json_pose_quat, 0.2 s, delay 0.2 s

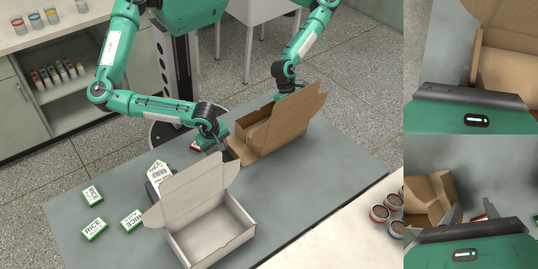R 626 -251 63, 0 22 -98, 0 -98 -22, 59. L 634 115 21, 48 0 -88, 0 -100 0, 9. Base. Camera 1300 -703 1048, -58 34 -74, 54 84 -5
{"right": {"position": [0.626, -0.251, 0.063], "rotation": [0.109, -0.994, -0.001, -0.001], "gripper": 0.059}, "left": {"position": [0.634, 0.115, 0.021], "rotation": [0.002, 0.969, 0.000, 0.245], "gripper": 0.009}, "base": [0.000, 0.000, 0.000]}

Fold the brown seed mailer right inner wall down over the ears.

{"right": {"position": [0.626, -0.240, 0.051], "rotation": [0.110, -0.994, -0.002, -0.002], "gripper": 0.060}, "left": {"position": [0.635, 0.115, 0.015], "rotation": [0.003, 0.966, 0.000, 0.259], "gripper": 0.000}}
